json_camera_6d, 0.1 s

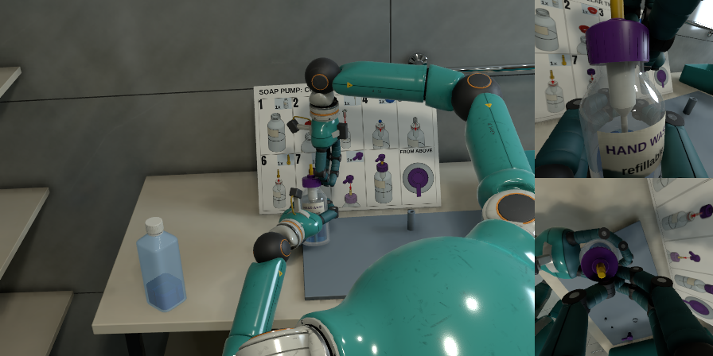R 127 3 1690, 7 88 48, 37 -47 80, 0, tips 0 -7 141, 12 -4 142, -12 -6 142. L 121 52 1727, 48 -38 79, 88 14 -46, 0, tips 0 6 141, 12 -4 142, -12 -1 140. Base. Camera 1768, -7 -88 -48
{"right": {"position": [0.127, 0.003, 1.690], "rotation": [-0.927, -0.115, 0.356, 0.367, -0.468, 0.804], "gripper": 0.000, "thumb": [0.000, -0.007, 0.141], "index": [0.012, -0.004, 0.142], "middle": [-0.012, -0.006, 0.142]}, "left": {"position": [0.121, 0.052, 1.727], "rotation": [-0.065, -0.916, -0.397, 0.875, 0.138, -0.463], "gripper": 0.000, "thumb": [0.000, 0.006, 0.141], "index": [0.012, -0.004, 0.142], "middle": [-0.012, -0.001, 0.140]}, "base": [0.000, 0.000, 0.000]}

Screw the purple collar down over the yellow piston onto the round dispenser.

{"right": {"position": [0.126, 0.002, 1.690], "rotation": [-0.926, -0.117, 0.358, 0.369, -0.470, 0.802], "gripper": 0.000, "thumb": [0.000, 0.012, 0.129], "index": [0.012, -0.016, 0.134], "middle": [-0.012, -0.018, 0.134]}, "left": {"position": [0.123, 0.051, 1.726], "rotation": [-0.053, -0.915, -0.400, 0.877, 0.149, -0.457], "gripper": 0.000, "thumb": [0.000, -0.006, 0.135], "index": [0.012, 0.005, 0.139], "middle": [-0.012, 0.004, 0.138]}, "base": [0.000, 0.000, 0.000]}
